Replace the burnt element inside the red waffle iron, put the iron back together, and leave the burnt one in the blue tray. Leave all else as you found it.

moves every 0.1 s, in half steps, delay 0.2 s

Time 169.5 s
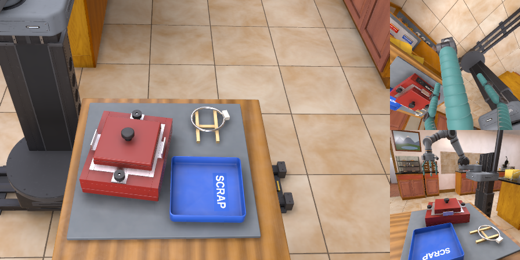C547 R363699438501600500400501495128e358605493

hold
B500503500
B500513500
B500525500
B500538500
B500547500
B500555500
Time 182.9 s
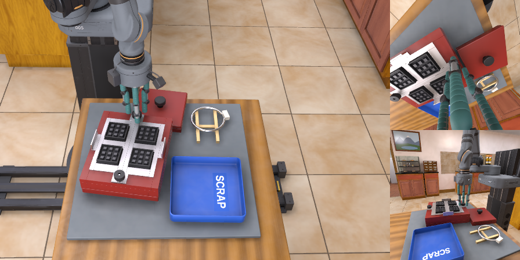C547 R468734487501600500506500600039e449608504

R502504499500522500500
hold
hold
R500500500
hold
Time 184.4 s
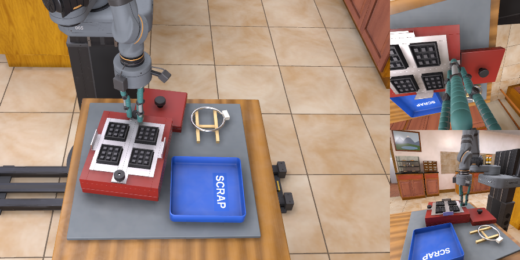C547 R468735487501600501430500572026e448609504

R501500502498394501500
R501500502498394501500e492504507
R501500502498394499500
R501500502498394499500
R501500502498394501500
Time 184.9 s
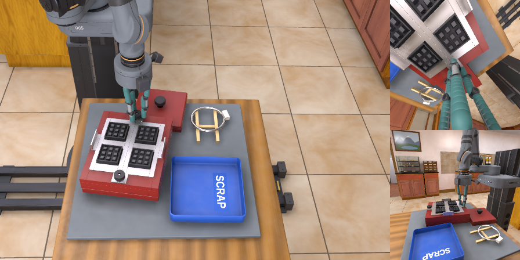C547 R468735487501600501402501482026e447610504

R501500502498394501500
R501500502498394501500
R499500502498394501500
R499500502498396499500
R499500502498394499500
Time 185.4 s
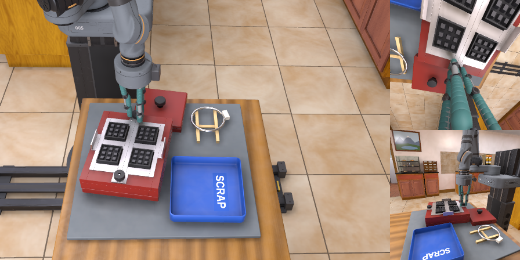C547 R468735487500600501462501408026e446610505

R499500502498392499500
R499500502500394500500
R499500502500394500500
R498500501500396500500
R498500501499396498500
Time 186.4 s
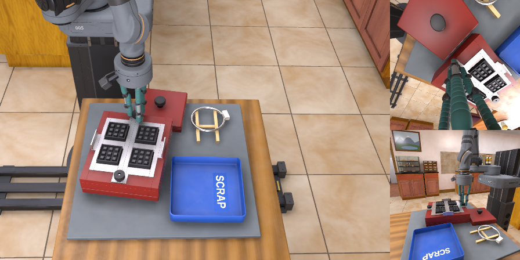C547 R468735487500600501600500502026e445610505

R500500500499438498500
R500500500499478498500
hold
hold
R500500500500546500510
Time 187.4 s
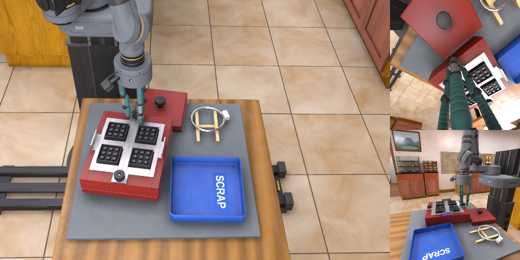C547 R468735487501600500597499475035e445610505

R502500499502612499500
R502500499502610499500
R500500500500608500500
R500500500500610500500
R500500500502610499500
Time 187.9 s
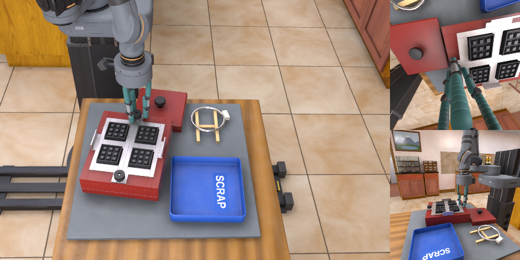C547 R468735487501600500527500404035e446610505

R500500500502610499500
R498500501500612500500
R498500501500612500500
R501500502502610499500
R502500499502610499500
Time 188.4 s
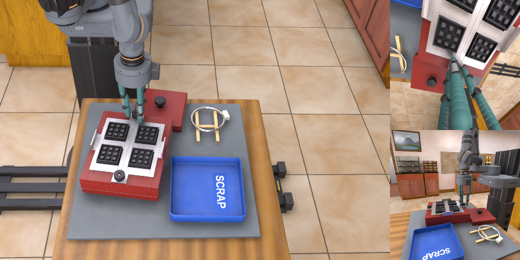C547 R468735487501600500430500429035e446609505

R499500498500610500500
R500500500500610500500e497498503
R501500502500612500500
R500500500500610500500
R500500500502610499500
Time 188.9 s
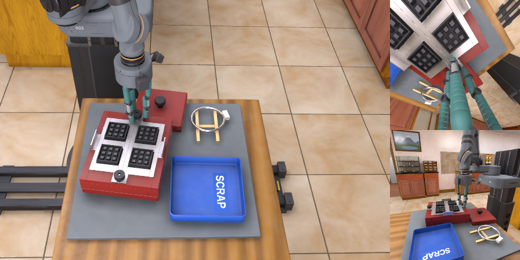C547 R468735487501600500403501524035e447609505

R502500499502610499500
R500500500500610500500
R500500500500610500500
R500500500500610500500
R500500500500610500500
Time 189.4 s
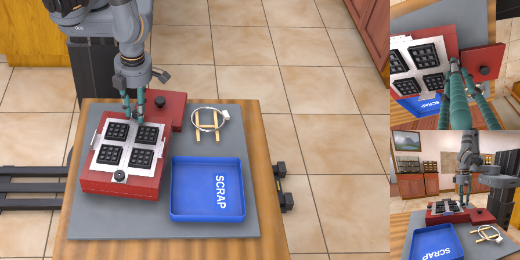C547 R468735487501600500472500596035e448608504

R498500501502610501500
R500500500502596499484
R500500500500518500500
R500500500498436501500
R500500500498398501500
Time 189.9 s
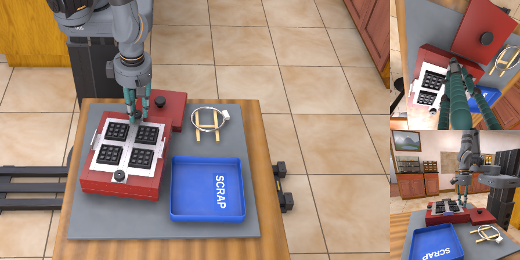C547 R468735487501600501545499589028e449608504

R500500500500388500500
R500500500500388500500
R501500502498390501490
R502500501498390501500
R501500502500388500500
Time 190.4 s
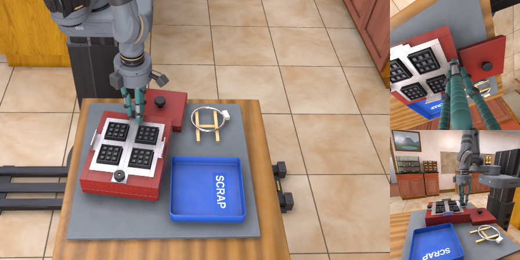C547 R468735487500600500449500586026e448608504

R501500502500390500500
R501500502498388499500e489504505
R501500502498390499500
R501500502499390498500
R501500502500388500500
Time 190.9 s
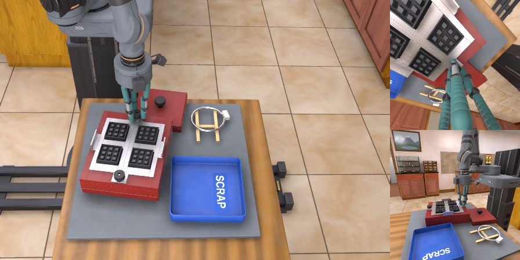C547 R468735487500600500400500499026e447609505

R501500502498390501500
R501500502498390501500
R501500502500390500500
R501500502499390498500
R499500502498390499500
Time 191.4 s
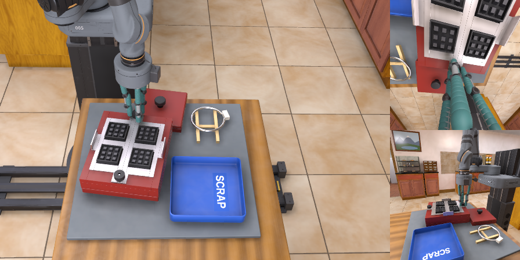C547 R468735487500600501451501413026e446610505

R499500502498388499500
R499500502499390498500
R499500502500392500500
R499500502500390500500
R499500502499390498500
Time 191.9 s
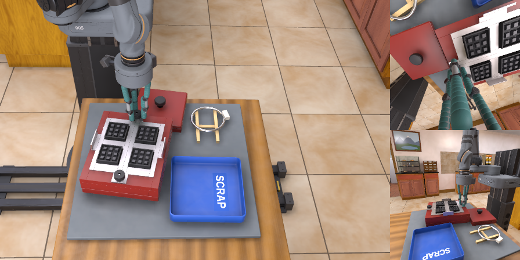C547 R468735487500600501551500414026e446610505

R498500501499390498500
R498500501499390498500
R498500501498390499500
R500500500498388499500
R500500500499398498500
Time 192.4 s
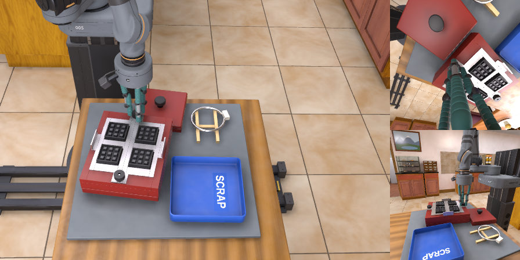C547 R468735487500600501600500500026e445610505

R500500500499436498500
R500500500499478498500
hold
hold
R500500500499546498510
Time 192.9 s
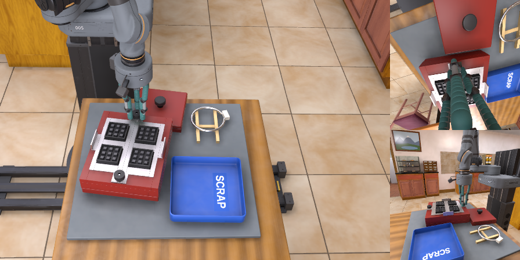C547 R468735487500600501588500548026e445610505

R500500500500592500509
R500500500500610500500
R500500500500610500500
R500500500500610500500e493502504
R500500500500612500500
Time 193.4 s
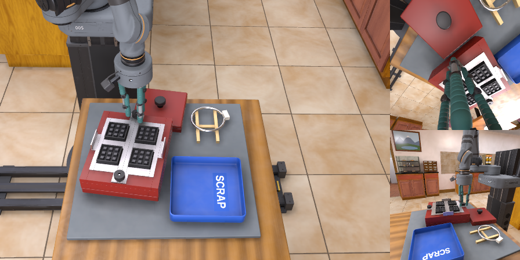C547 R468735487500600500597500475035e446610505

R498500501499610498500
R502500499499612498500
R502500499502612499500
R500500500502610499500
R500500500502610499500
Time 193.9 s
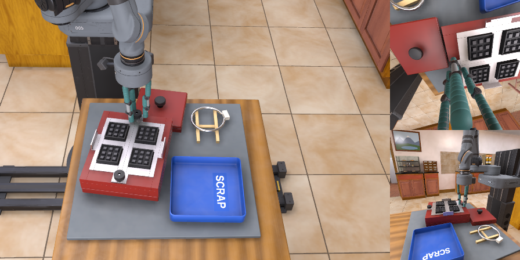C547 R468735487501600500526500403035e445610506

R500500500500610500500
R500500500500610500500
R500500500500610500500
R500500500502610499500
R500500500502610499500
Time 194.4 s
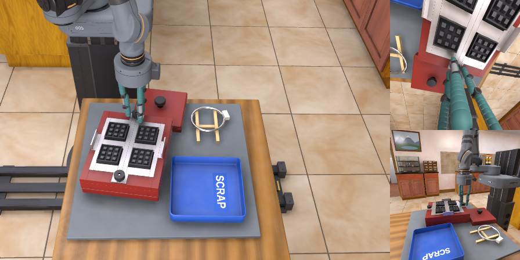C547 R468735487500600500430500429035e446610505

R500500500500610500500
R501500502500610500500
R501500502500610500500
R500500500500610500500
R500500500500610500500
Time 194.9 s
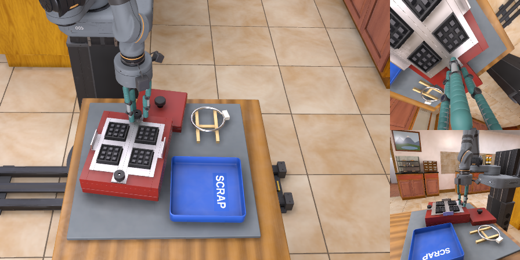C547 R468735487501600500403500525035e447609505

R500500500500612500500
R500500500502610499500
R500500500502610499500
R500500500500610500500
R500500500500610500500
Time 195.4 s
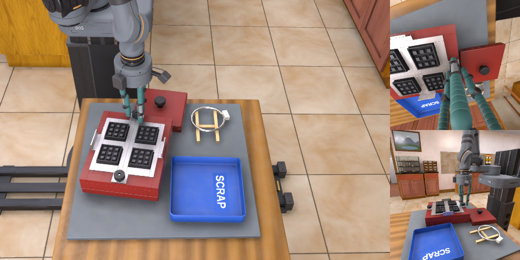C547 R468735487501600501472500596035e448608504

R500500500500610500500
R500500500501596502484
R500500500500518500500e496502501
R500500500500434500500
R498500501500396500500
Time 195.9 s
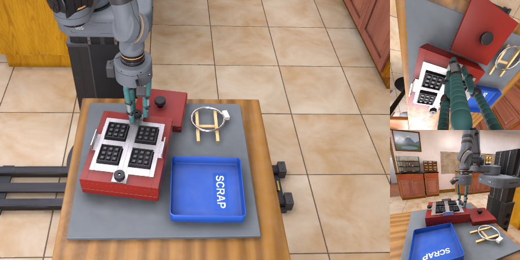C547 R468735487501600500546500589031e449608504

R500500500500390500500
R500498500498390501500
R500498500498390501500
R500498500500390500490
R500498500500388500500
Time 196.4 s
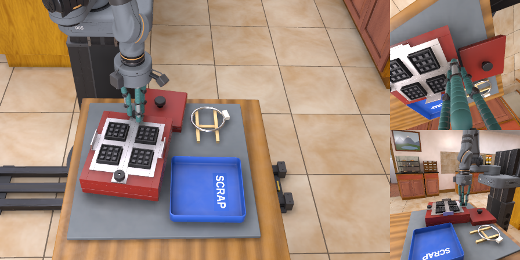C547 R468735487500600500449500586026e448609504

R500498500500390500500
R501498502500390500500
R501498502500390500500
R501498502499390498500
R501498502498390499500
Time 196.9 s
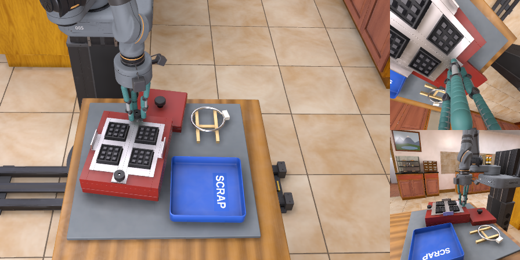C547 R468735487500600501400500499026e447609505

R501500502498390499500
R501500502499390498500
R501500502498390499500
R501500502498388499500
R501500502500388500500
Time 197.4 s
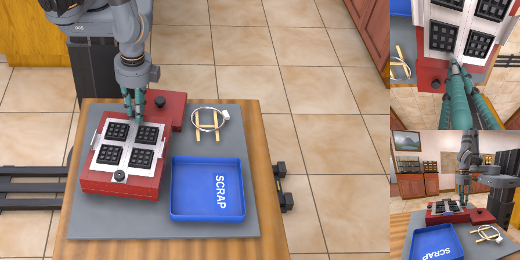C547 R468735487500600500450501413026e446609505

R501500502500392500500
R501500502499390498500
R501500502499390498500
R501500502498388499500
R499500502499390498500
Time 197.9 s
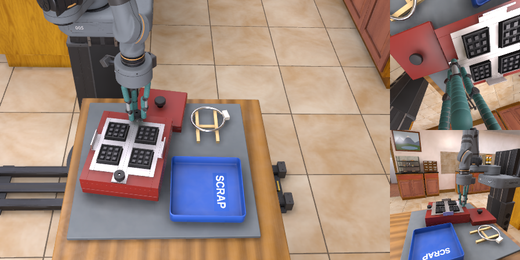C547 R468735487500600501550501414026e446610505

R499500502499390498500
R499500502499390498500
R499500502500390500500
R498500501498390501500
R498500501499396498500
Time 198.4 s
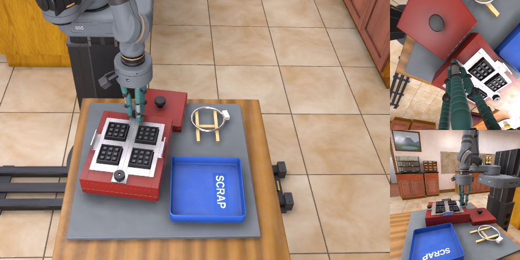C547 R468735487500600501600500500026e445610505

R498500501499436498500
hold
R500500500500496500500
hold
hold
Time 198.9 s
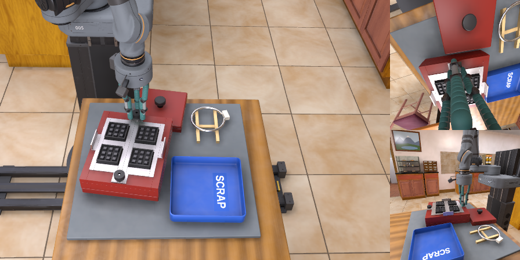C547 R468734487500600501588500548026e445610505

R500500500500548500510
R500500500500594500509
R498500501500608500500e493500504
R500500500500610500500
R500500500500612500500
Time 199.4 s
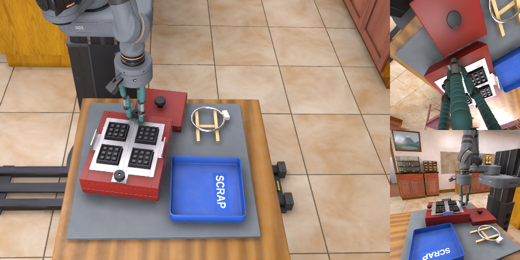C547 R468735487500600500600500495035e445610506

R502500499500612500500
R502500499500610500500
R500500500502610499500
R498500501502610499500
R498500501500610500500
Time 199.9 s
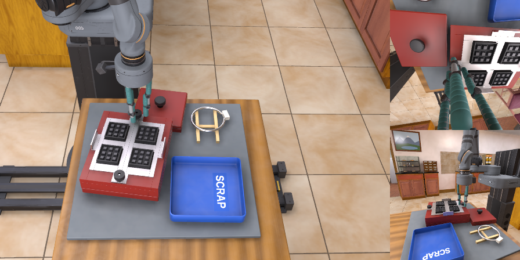C547 R468734487500600500546500411035e445610505

R500500500500610500500
R502500499500610500500
R500500500500612500500
R500500500500610500500
R500500500500610500500
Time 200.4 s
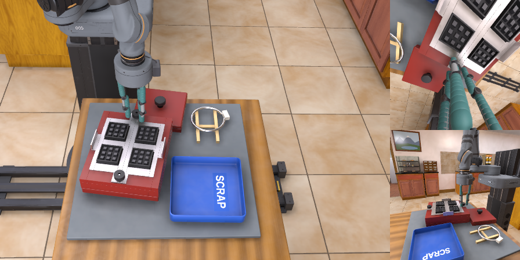C547 R468734487500600500446500416035e446610505

R500500500502610499500
R500500500501612498500
R500500500500612500500
R500500500500610500500
R500500500500610500500
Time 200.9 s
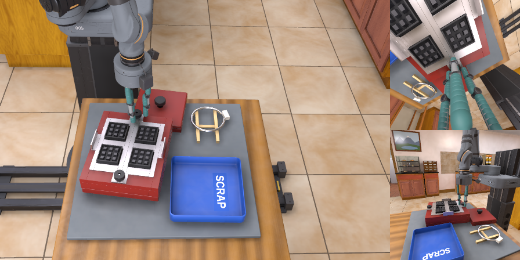C547 R468735487501600501400501504035e447609505

R500500500500608500500e497498503
R500498500500610500500
R500498500500612500500
R500500500502610499500
R500502500502610499500
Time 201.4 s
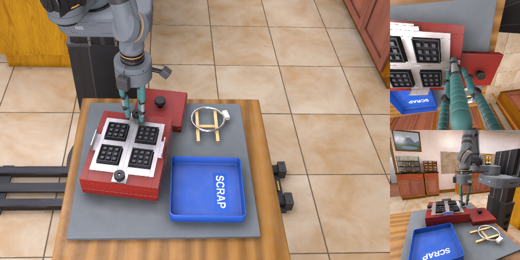C547 R468734487501600500453500589035e447609505

R500500500500610500500
R501500502500610500500
R501500502500594500484
R500500500501518502500
R500500500500436500500
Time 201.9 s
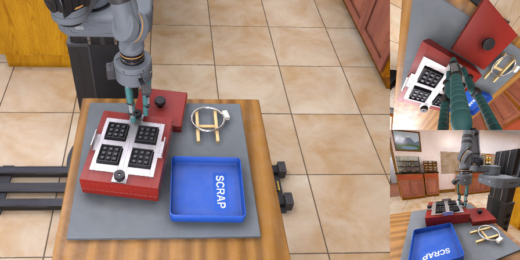C547 R468734487501600500549500587035e449608504

R500500500500396500500
R500500500500388500500
R500500500498388501500
R501500502498390501500
R502500501500390500490
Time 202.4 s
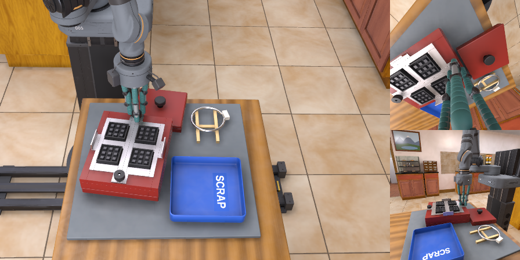C547 R468734487500600500467500595026e448608504

R502500501500390500500
R501500502500390500500
R501500502500388500500
R501500502500388500500
R501500502500390500500
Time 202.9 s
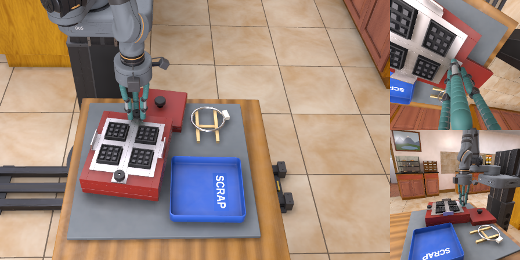C547 R468734487500600500402500519026e447609505

R501500502500390500500
R501500502500390500500
R501500502498390499500
R501500502498390499500
R501500502499388498500
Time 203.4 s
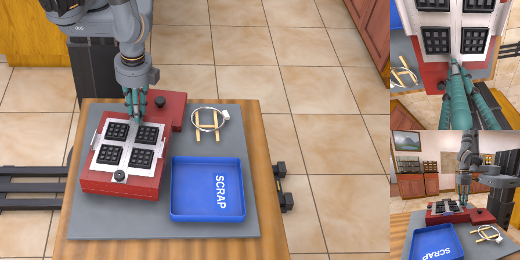C547 R468734487500600501434501425026e446609505

R499500502499390498500
R499500502498390499500
R499500502498390499500
R499500502499390498500
R498500501500390500500
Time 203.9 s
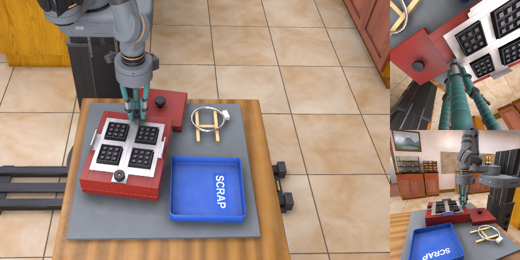C547 R468734487500600500532500405026e446610505

R498500501500390500500
R498500501499390498500
R498500501499390498500
R498500501500390500500
R500500500498390501500
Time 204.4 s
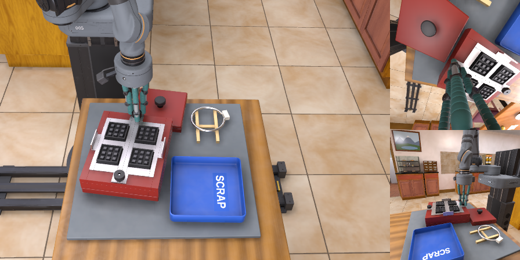C547 R468734487500600501598500479026e445610505

R500500500499396498500
R500500500499434498500
hold
hold
hold
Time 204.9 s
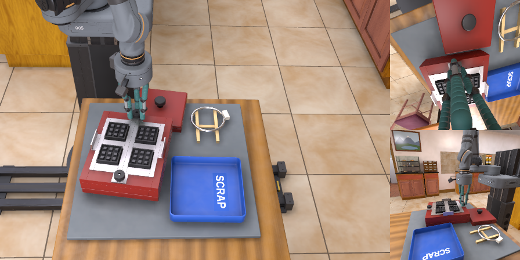C547 R468734487500600501588499547026e445610506

R500500500500542500510
R500500500500586500509
R500500500499602498500e496504501
R500500500499604498500
R498500501500604500500
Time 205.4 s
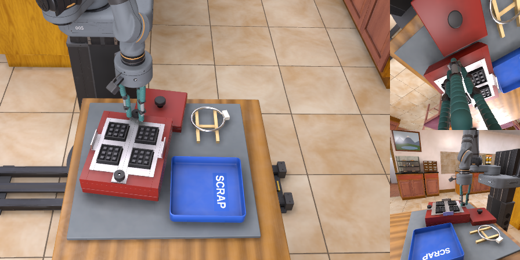C547 R468734487500600500600500499035e445610506

R500500500502604499500
R502500499502602499500
R500500500500604500500
R500500500500602500500
R500500500502602499500
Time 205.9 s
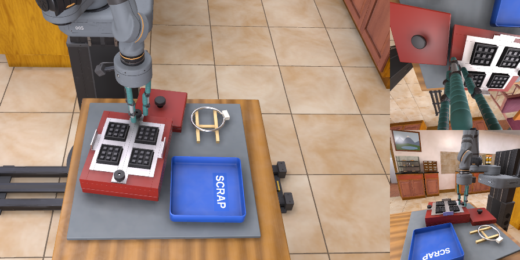C547 R468734487501600500555500416035e445610506

R500500500502602499500
R500500500500602500500
R500500500500604500500
R500500500500604500500e498504501
R500500500502602499500
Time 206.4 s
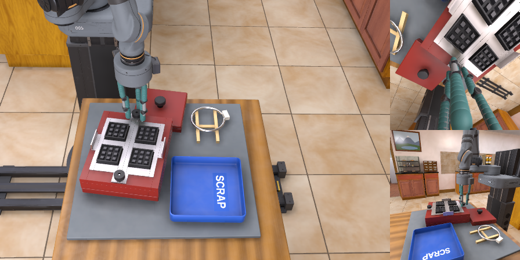C547 R468734487501600500462500408035e446609505

R500500500502604499500
R500500500500602500500
R502500499500604500500
R500500500500604500500
R498500501500602500500
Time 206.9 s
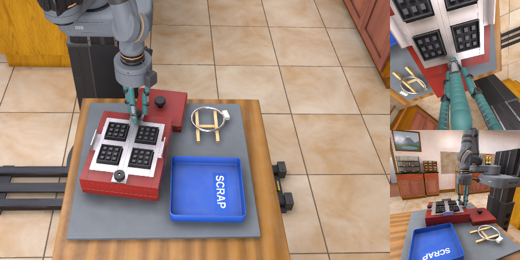C547 R468734487501600500402501480035e446609505

R500500500500602500500
R502500499500604500500
R500500500500604500500
R500500500500602500500
R500500500500602500500
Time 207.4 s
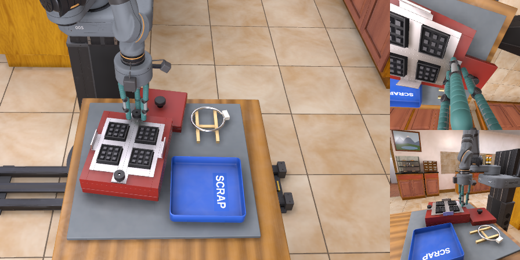C547 R468734487500600500428500570035e447609505

R500500500500588500484
R500500500500516500500
R500500500500440500500
R500500500500404500500
R501500502500396500500
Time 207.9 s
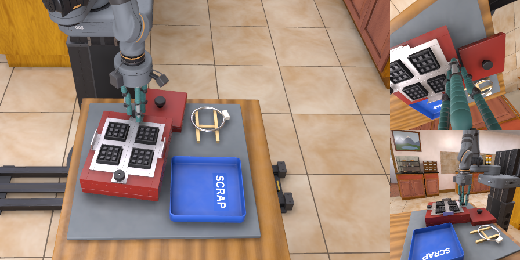C547 R468734487500600500456500590027e448608504

R501500502500396500500
R501498502500396500500
R501500502500396500490
R501500502500396500500
R501500502500396500500
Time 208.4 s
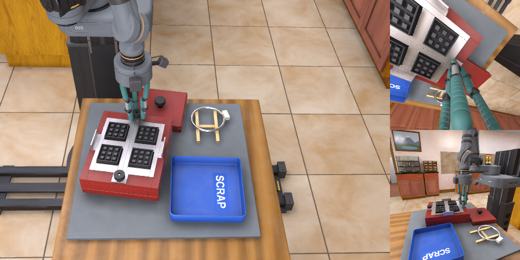C547 R468734487500600500401500514026e447609505

R501500502500396500500
R501500502499396498500
R501500502499398498500
R501500502498396501500
R501500502498396501500
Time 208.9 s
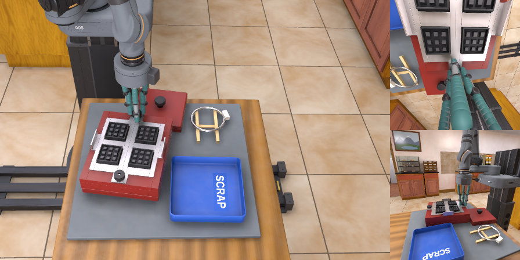C547 R468734487500600501433501426026e446609505

R501500502499396498500
R499500502499398498500
R499500502498398499500
R499500502499398498500
R499500502499396498500
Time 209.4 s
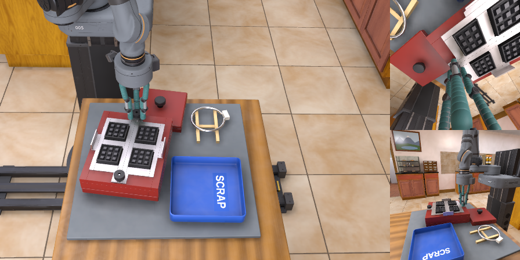C547 R468734487500600500524500403026e446609505

R499498502499398498500
R498498501500398500500
R500498500498398501500
R500496500498396501500
R500496500500396500500
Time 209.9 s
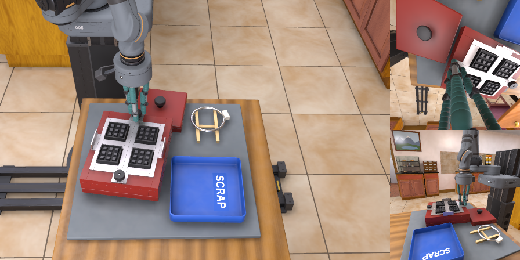C547 R468734487501600500594499465026e445609506

R500498500500398500500
R500498500498404501500
R500498500498440501500
hold
hold
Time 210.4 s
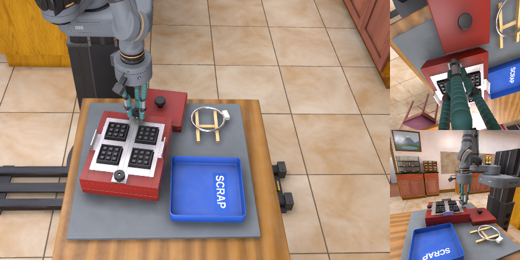C547 R468733487501600500589500546026e444609506

R499500498500500500500
hold
hold
R500488500
R501474502
